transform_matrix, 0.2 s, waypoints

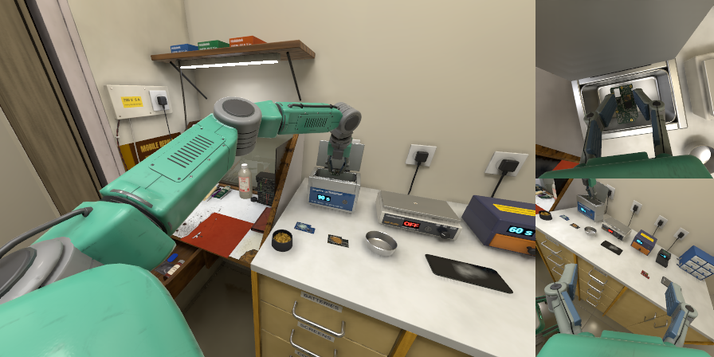R 413 -330 423, 68 62 -40, 71 -69 15, 116. L 745 409 267, 37 18 -91, 43 -90 0, 29. Base. Head 49 24. Camera 104 71 538, 59 69 -42, 76 -66 0
right matrix: 0.182 0.709 0.681 0.413 0.383 -0.689 0.615 -0.330 0.905 0.149 -0.397 0.423; gripper: 0.116
left matrix: 0.823 0.430 0.370 0.745 0.390 -0.903 0.181 0.409 0.412 -0.005 -0.911 0.267; gripper: 0.029
base: 0.000 0.000 0.000
head: 0.856 0.428

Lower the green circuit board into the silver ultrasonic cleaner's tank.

right matrix: 0.181 0.710 0.681 0.412 0.383 -0.689 0.616 -0.330 0.906 0.149 -0.396 0.424
left matrix: 0.822 0.431 0.372 0.749 0.394 -0.902 0.176 0.411 0.411 0.002 -0.912 0.211; gripper: 0.027
